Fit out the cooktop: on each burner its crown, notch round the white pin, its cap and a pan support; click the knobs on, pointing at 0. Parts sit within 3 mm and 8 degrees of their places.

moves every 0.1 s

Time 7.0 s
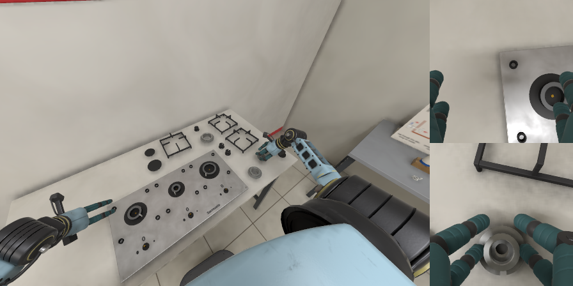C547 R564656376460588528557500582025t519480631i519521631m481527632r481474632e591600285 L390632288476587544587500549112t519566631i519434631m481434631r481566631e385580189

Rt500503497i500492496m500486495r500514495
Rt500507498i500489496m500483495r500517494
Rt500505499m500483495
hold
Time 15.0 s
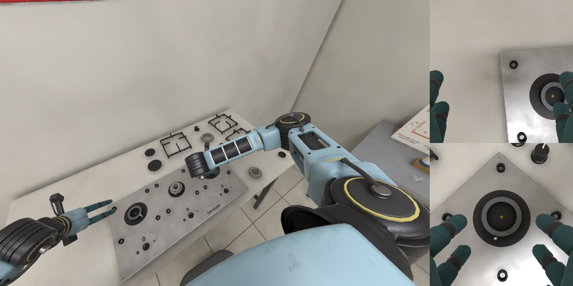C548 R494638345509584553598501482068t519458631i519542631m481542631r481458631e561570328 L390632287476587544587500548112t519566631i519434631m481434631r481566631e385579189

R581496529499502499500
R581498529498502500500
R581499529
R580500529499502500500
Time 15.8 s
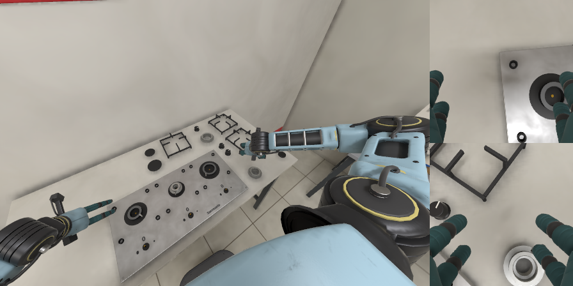C548 R548638365511586550597501477068t519458631i519542631m481542631r481458631e602556306 L390632288476587544587500548112t519566631i519434631m481434631r481566631e385580189

R579505528499502499500
R579507528499502500500
R578508528
R574508526499502500500
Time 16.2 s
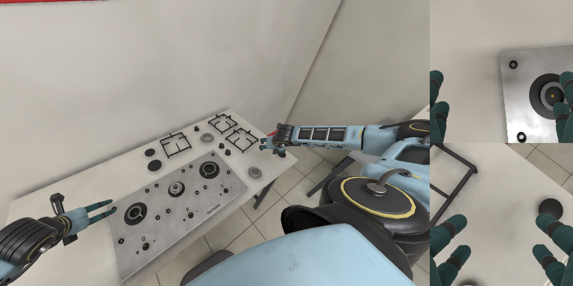C548 R575641375512587548597500475068t519458631i519542631m481542631r481458631e608552297 L390632288476587544587500548112t519566631i519434631m481434631r481566631e385580189

R568508523
R554506518
R539504513500500500500
R521502507
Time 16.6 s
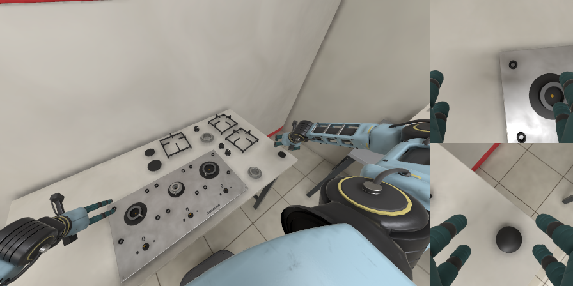C548 R594643382512587547597500474068t519458631i519542631m481542631r481458631e608551296 L390632288476587544587500548112t519566631i519434631m481434631r481566631e385580189

hold
hold
hold
hold
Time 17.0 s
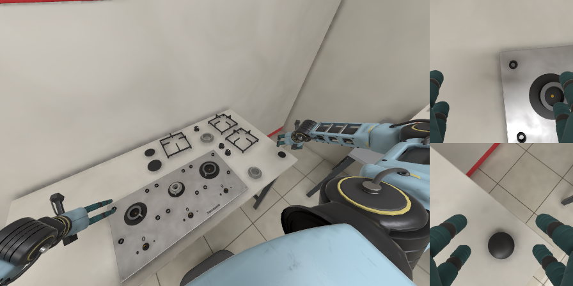C548 R598644383512587547597500474068t519458631i519542631m481542631r481458631e608552297 L390632288476587544587500549112t519566631i519434631m481434631r481566631e385580189

hold
R499499498
R498499498
R498499498
hold
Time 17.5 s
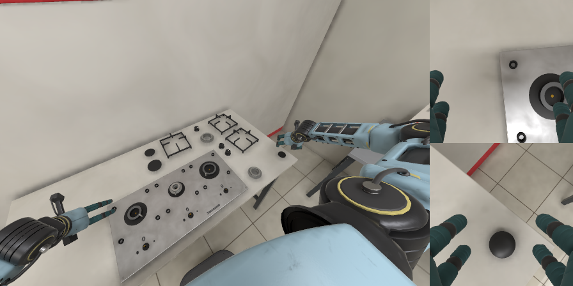C548 R597644383512587547597500474068t519458631i519542631m481542631r481458631e608552297 L390632288476587544587500549112t519566631i519434631m481434631r481566631e385580189

hold
hold
R500511498499500500500t500505500i500495500m500496500r500505500
R501524498
R501534498t500505500i500495500m500496500r500505500
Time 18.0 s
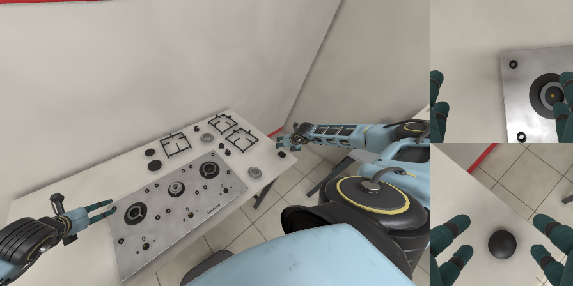C547 R597647383512588547597500474062t519461631i519539631m481540631r481461631e607553298 L390632288476587544587500549112t519566631i519434631m481434631r481566631e385580190

R501535499t500501500i500499500m500500499r500501500
R500531499t500504500i500494500m500494500r500506500
R500524498t500501500i500498500m500497500r500502500
R500514498t500504500i500494500m500494500r500506500
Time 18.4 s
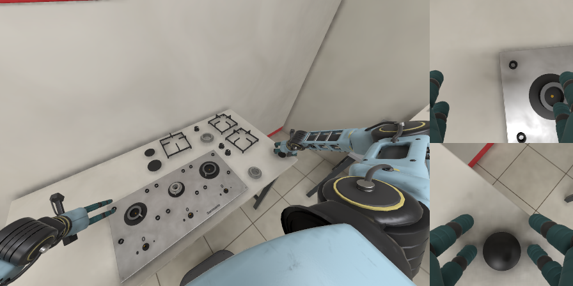C548 R597659383512588546597500474054t519465631i519535631m481536631r481465631e604557303 L390632288476587544587500549112t519566631i519434631m481434631r481566631e385580189

Rt500499500i500501500m500499500r500499500
Rm500501500
Rm500501500r500498500
hold
Rt500506500i500494500m500494500r500506500
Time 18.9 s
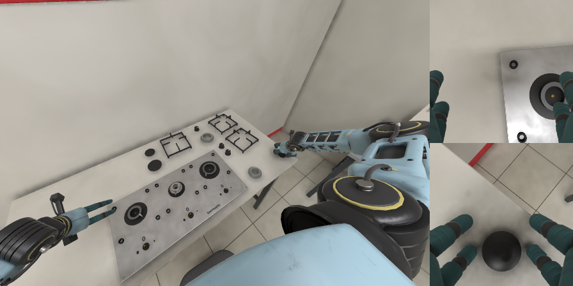C547 R598660383512588547597500474055t519464631i519536631m481535631r481465631e604558304 L390632288476587544587500549112t519566631i519434631m481434631r481566631e385580190

R500501500t500512500i500488500m500488500r500512500
R500500500t500512500i500488500
Rt500513500i500488500m500488500r500512500
Rt500512500i500488500m500498500r500505500
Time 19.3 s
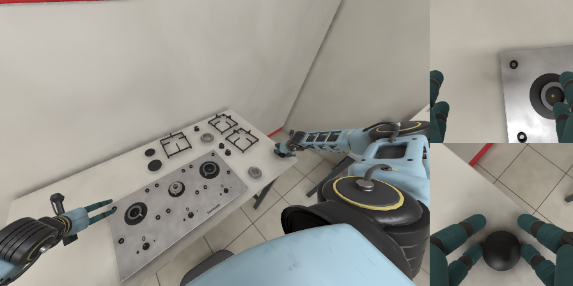C547 R598659383512588546597500474031t519477631i519524631m481528632r481472632e604558304 L390632288476587544587500549112t519566631i519434631m481434631r481566631e385580190

Rt500501499i500497499m500495499r500505499
Rt500501498i500495497m500489497r500511497
Rt500503497i500491496m500482495r500517495
Rt500506497i500490496m500482495r500518495
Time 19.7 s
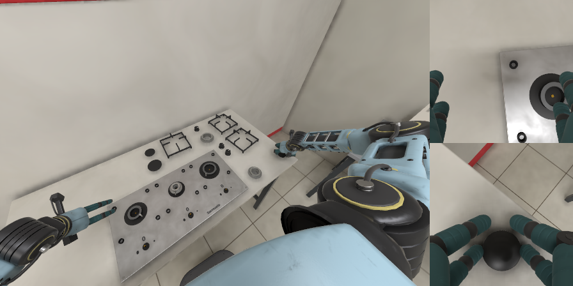C547 R598659383512588546597500474014t519484629i519514628m481528631r481473631e603558304 L390632288476587544587500549112t519566631i519434631m481434631r481566631e385580190

hold
Rt500502499i500497499
hold
R501499499
R501491499
R498482498
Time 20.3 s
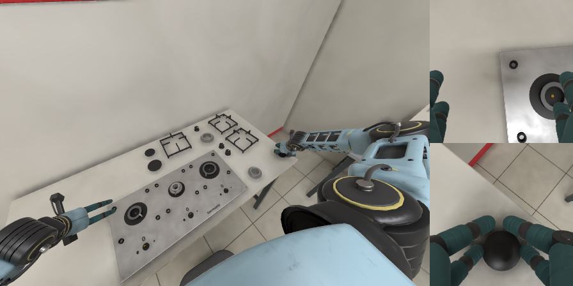C548 R598659383512588546597500474007t519487628i519509627m481527631r481473631e604558303 L390632288476587544587500549112t519566631i519434631m481434631r481566631e385580189

R485474494500497500500
R468472487500494500500
R450475480500490500500
R437479476501487500500
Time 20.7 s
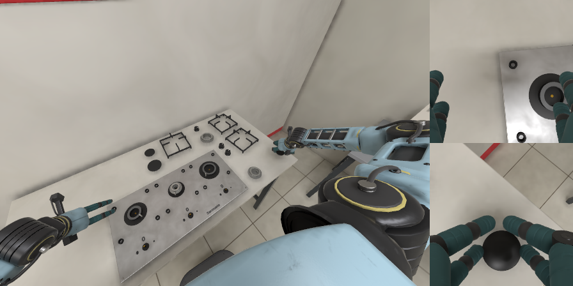C548 R589651380510588547598500480007t519487628i519509627m481527631r481473631e607554299 L390632288476587544587500549112t519566631i519434631m481434631r481566631e385580189

R430483473500485500500
R426485472500485500500
R426487471500485501500
R425489471500484501500
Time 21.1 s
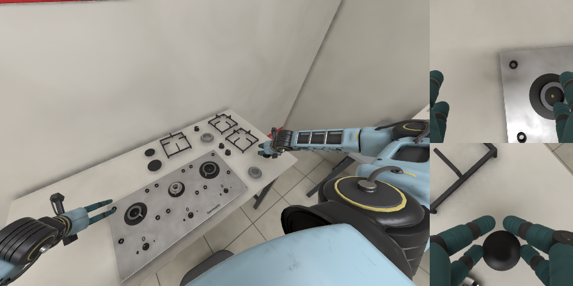C548 R568646372503588548600499495007t519487628i519509627m481527631r481473631e607553299 L390632288476587544587500549112t519566631i519434631m481434631r481566631e385580189

R425490471500484501500
R425491471500484500500
R425492471500484500500e480512527
R425493471500484501500
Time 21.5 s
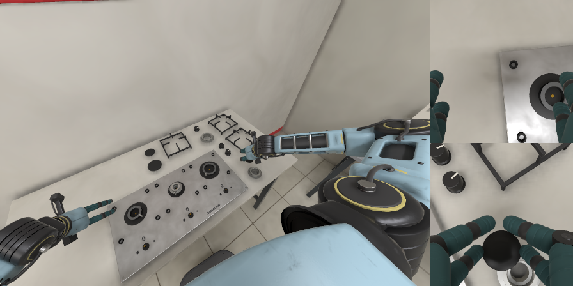C547 R542643362494588548599499513007t519487628i519509627m481527631r481473631e603557305 L390632288476587544587500549112t519566631i519434631m481434631r481566631e385580189

R425493472500485501500
R426495471499485500500
R426496471499485500500
R426497470500484500500
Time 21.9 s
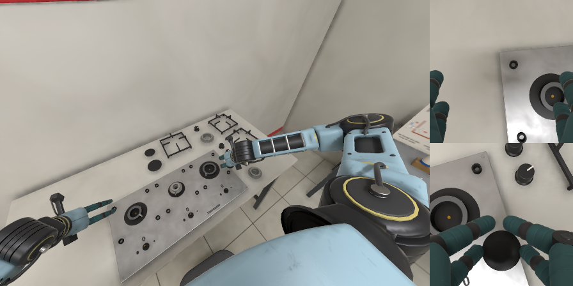C548 R513641352485588545594499533007t519487628i519509627m481527631r481473631e591562316 L390632288476587544587500549112t519566631i519434631m481434631r481566631e385580189

R426497471500484501500
R425498471500484501500e443514527
R426500471500484501500
R426501471500484501500
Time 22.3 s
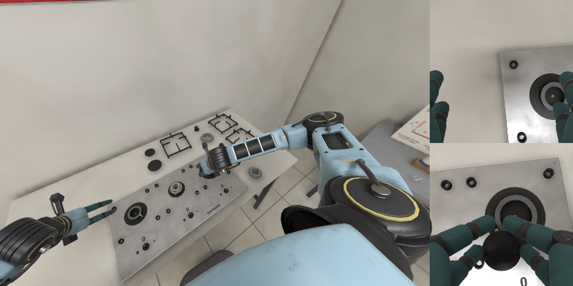C548 R487640342476588542587499550007t519487628i519509627m481527631r481473631e572567326 L390632288476587544587500549112t519566631i519434631m481434631r481566631e385580189

R427503471500485501500
R427504471500485501500
R433507473500486501500
R441510476500487501500
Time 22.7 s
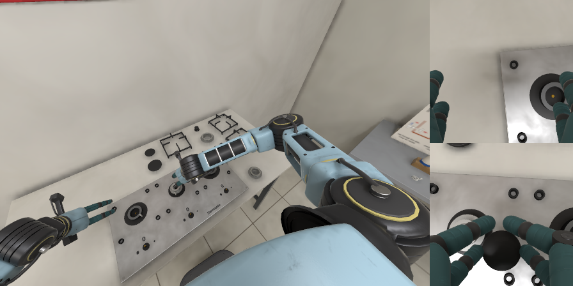C548 R462642333470588537577499564007t519487628i519509627m481527631r481473631e551572329 L390632288476587544587500549112t519566631i519434631m481434631r481566631e385580189

R459515483500491501500
R476517490499494501500
R491513496
hold
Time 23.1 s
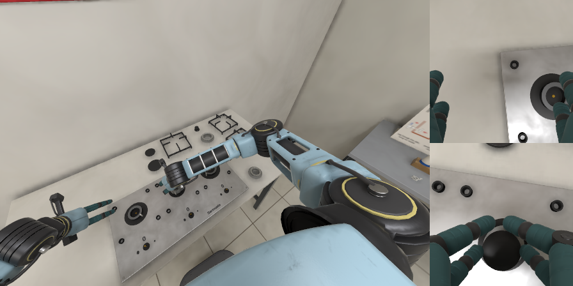C547 R451647328466588534571500571007t519487628i519509627m481527631r481473631e540576327 L391632288476587544587500549112t519566631i519434631m481434631r481566631e386580189

hold
hold
R501500500
hold
hold
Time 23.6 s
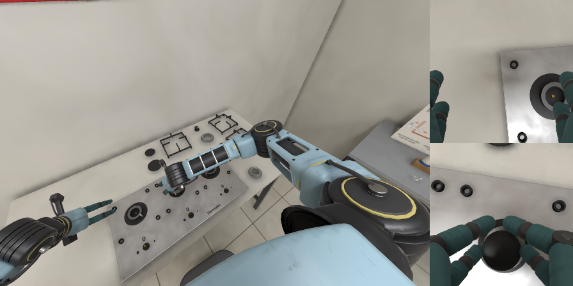C548 R450648328466588533570500571007t519487628i519509627m481527631r481473631e540576327 L390632288476587544587500549112t519566631i519434631m481434631r481566631e385580189

hold
R502501500
R503503501
R503505501
R503506500
